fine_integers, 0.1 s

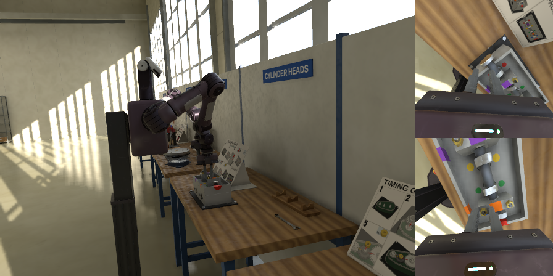R 350 -26 151, 1 0 -100, 97 -22 1, 20. L 369 192 198, 0 1 -100, 69 -72 0, 22. Base. Camera -65 -1566 579, 26 96 -13, 96 -27 -6
35030,-2576,15106,24517,19547,52,2008,36945,19207,19754,-29129,-11649,-72,2175,0,0,0

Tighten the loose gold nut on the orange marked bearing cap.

35078,-2602,15153,19497,24569,49,2008,36951,19197,19756,-29133,-11650,-73,2175,4,-6,-1
